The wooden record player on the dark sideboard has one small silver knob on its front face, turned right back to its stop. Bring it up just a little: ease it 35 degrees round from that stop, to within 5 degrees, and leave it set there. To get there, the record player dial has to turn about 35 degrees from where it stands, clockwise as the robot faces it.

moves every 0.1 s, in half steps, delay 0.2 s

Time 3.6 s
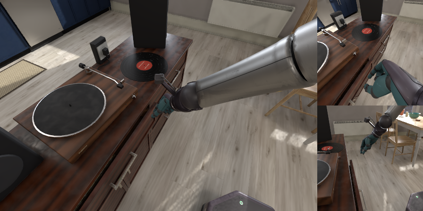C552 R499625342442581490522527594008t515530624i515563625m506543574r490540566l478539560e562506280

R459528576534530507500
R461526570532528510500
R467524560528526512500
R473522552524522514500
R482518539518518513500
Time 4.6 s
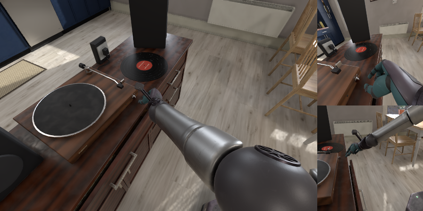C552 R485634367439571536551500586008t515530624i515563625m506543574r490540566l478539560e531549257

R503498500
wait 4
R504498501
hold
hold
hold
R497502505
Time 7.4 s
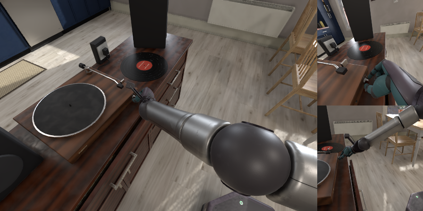C552 R476640374439571536551500586004t516533624i516561625m506543574r490540566l478539560e534555270

Ri500497500
Rt500504500i500496500
Rt500504500i500496500
R500498500499500502500t501504500i501495500
R502500501494500505500t501500500i501494500
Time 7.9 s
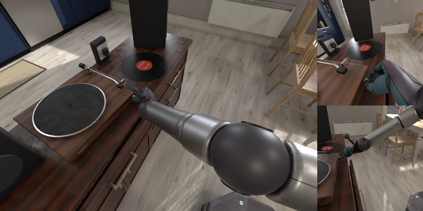C552 R476640374439571536551500586000t515537625i516558626m506543574r490540566l478539560e534555270

R502500501487500508500i501493500
R502500504479500512500t501506498i501493497
R502500504474500516500t502517494i503485493m500500497r500500498l500500498
R502500504471500517500t502526490i504478489r500500497l501500497
R502500504471498517500m500500497r500500497e556462581
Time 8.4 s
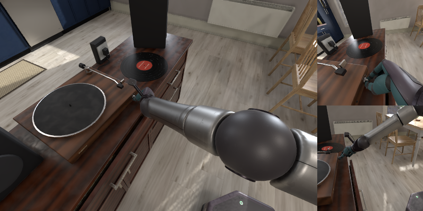C552 R476640374435570529551512585000t515538624i516555626m506543574r490540566l478539559e538550276

R502498504473498518500t503526489i504475488m500500497r500500497l501501497
R502498504474498516500m500500497r500500497
R502500504474498516500m500500497r500500497l500500498
R503500502475498514500m500500497r500500497l500500498
R503500502474500516500e565504570
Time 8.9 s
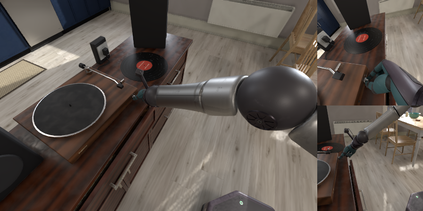C552 R476640374428567517549532581000t515540624i516555626m506543569r490540561l479540555e547544289

R502500501477500516500m500500497r500501497l500501498
R500500503477500516500
R500500503478498514500m500500497l500501498
R500500503482498512500m500501498r499501499
R502500501486498510500
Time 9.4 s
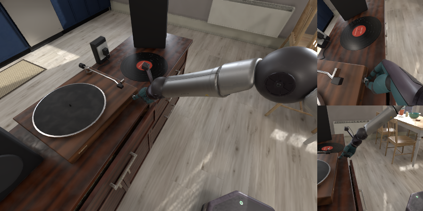C552 R476640375421561505545551573000t515540624i516555626m506544565r491541557l479541552e559544302

hold
R500498500r500502499l500501499
hold
hold
hold
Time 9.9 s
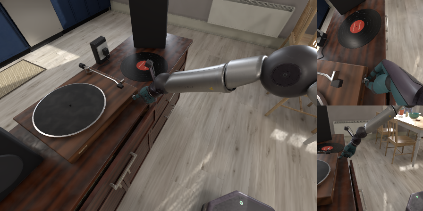C552 R476640375418557500541559569000t514540624i516555626m506545563r490543556l478542551e566547308

hold
hold
Rt504520491i504480491
Rt503517493i503483493
Rt503514495i503486495
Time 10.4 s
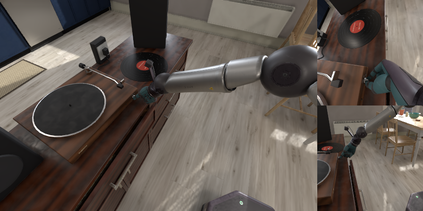C552 R476640375418557500541559569000t514540624i516555626m506545563r490543556l478542550e566547308

Rt503512496i502488496
Rt503511496i502489496
Ri501490496
Rt502510497i501491497
Rt502509497
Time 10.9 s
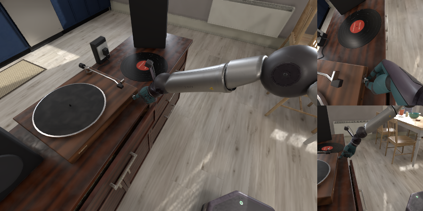C552 R476640375418557500541559569000t515539624i516555626m506545563r490543556l478542550e566547308

Ri501492497
Rl500500501
hold
Ri501493498
Rt502508498r500500501
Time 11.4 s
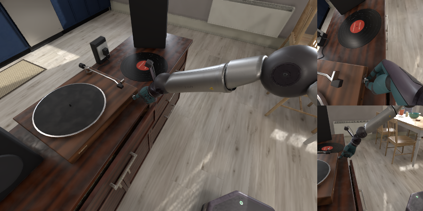C552 R476640375418557500541559569000t515539624i516556626m506545563r490543556l478542551e566547308

Rt502510497i501491497m500500501l501499501
Rt503518493i503483493r500499501
Rt504526488i505475488
R500500500495500504500r500500499e517516514
R500500500487500508500m500500499l500501499e535528527
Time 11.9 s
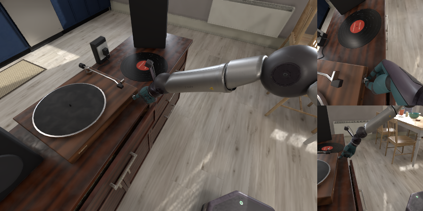C552 R476640375418557500541559569000t515539624i516555626m506545564r490542557l478541552e566547308

R502500501485500511500t504525489
R502500501486500510500
R502500501
R500500500495500504500
hold
